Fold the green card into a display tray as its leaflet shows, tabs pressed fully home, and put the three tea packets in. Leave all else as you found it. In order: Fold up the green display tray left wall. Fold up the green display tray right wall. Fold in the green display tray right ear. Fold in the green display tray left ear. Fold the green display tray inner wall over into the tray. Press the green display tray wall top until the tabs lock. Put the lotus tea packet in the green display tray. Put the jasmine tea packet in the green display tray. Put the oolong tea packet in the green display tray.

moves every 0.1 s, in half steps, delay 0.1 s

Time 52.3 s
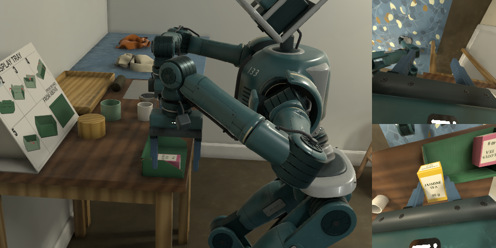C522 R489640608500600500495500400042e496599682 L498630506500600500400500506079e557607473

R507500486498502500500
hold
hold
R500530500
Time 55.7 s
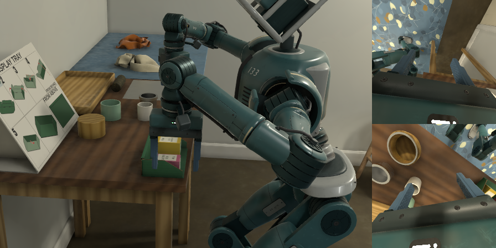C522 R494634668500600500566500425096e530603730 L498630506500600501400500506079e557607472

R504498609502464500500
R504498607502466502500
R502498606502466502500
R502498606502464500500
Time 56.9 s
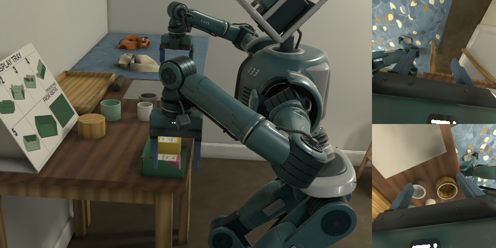C522 R495633716500600500597500476096e560607741 L498630506500600500400500506079e557607472

hold
B500497503
B499492507
R500502500 B499486512
B498481517
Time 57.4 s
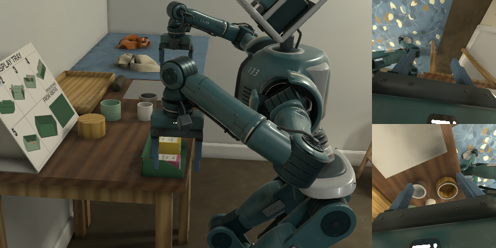C522 R494633717500600500597500477096e559607742 L499630506500600501400500506079e558607474

B498476522
B498471525
B498467528
B497465531
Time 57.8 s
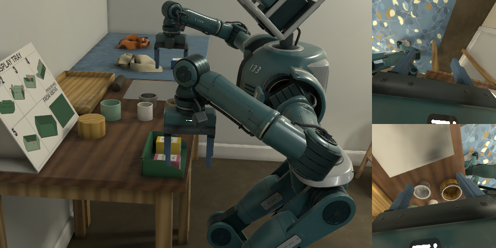C522 R489633721500600500599500483096e552608750 L506630511500600501400500500079e567607482

B497463532
B497462533
B498463532
B498464532
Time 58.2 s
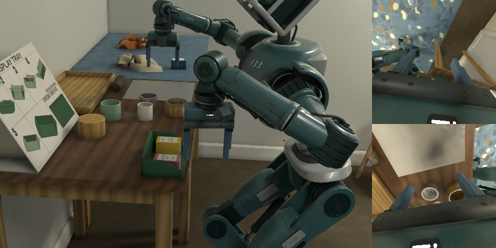C522 R481633728500600500600500492096e541608762 L517630520500600500400500490079e580607497

B498466530
B497469527
B497474524
B498478520
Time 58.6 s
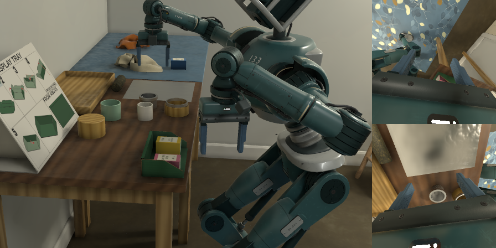C522 R472633733500600500600500501096e528608772 L526629530500600500402500482079e591607511

B499483515
B499488510
hold
hold
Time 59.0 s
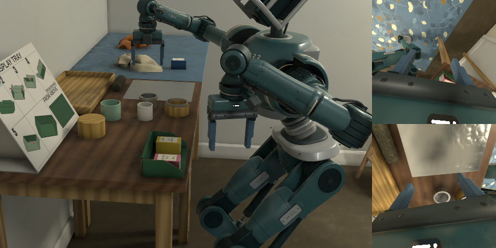C522 R467633735500600500600500506096e522608777 L530629535500600500403500477079e597607520

hold
hold
hold
R509502531
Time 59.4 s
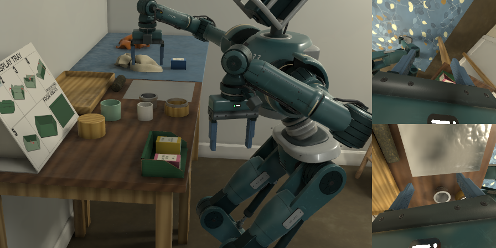C522 R467633735500600500600500506096e522608777 L531630535500600500403500477079e597607520

R519504567
R528506594
R531506604
R531506608
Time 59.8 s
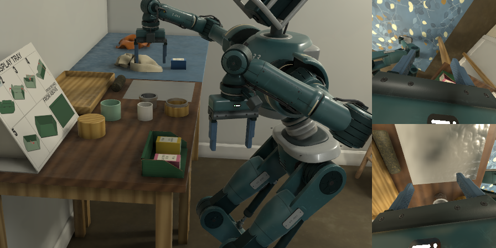C522 R470634746500600500600500506096e531608781 L531630535500600500403500477079e597607520

R530506610502500501500
R530508610
R533508609e551502507
R533508609e546498503
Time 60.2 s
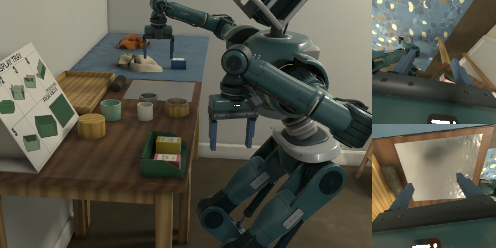C522 R476635769500600500600500506096e545607784 L531630535500600501403500477079e597607520

R533506609e540482501
R533506609503500499500e539464498
R531504608e527466497
R530504610
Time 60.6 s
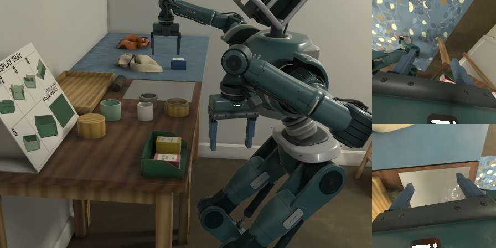C522 R483637792500600499600500506096e555604784 L531630535500600500403500477079e597607520

R530506610502500501500
R533508609
R531508608
R530510606
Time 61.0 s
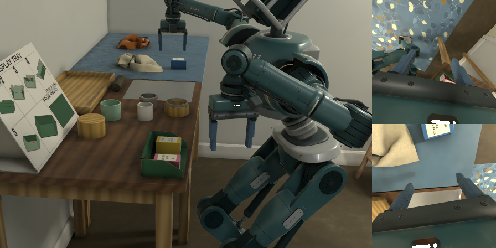C522 R490638815500600499600500506096e556601784 L531630535500600500403500477079e597607520

R527516603503500499500
R522536577
R512552546
R505538521
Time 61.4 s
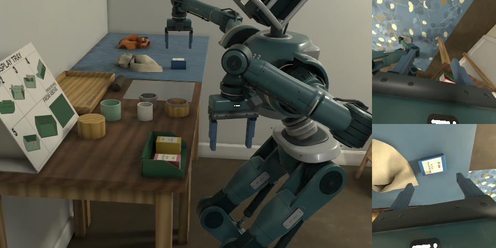C522 R495643834500600499600500506096e549602784 L531630535500600500403500477079e597607520

R500514506
R498502499
hold
R498504499
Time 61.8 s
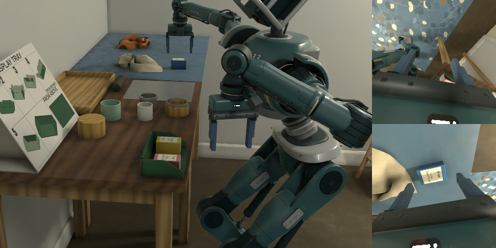C522 R496647837500600500600500506096e548602784 L531630535500600501403500477079e597607520

R496520500
R491540501500502500500
R493550502
R496550500500502500500
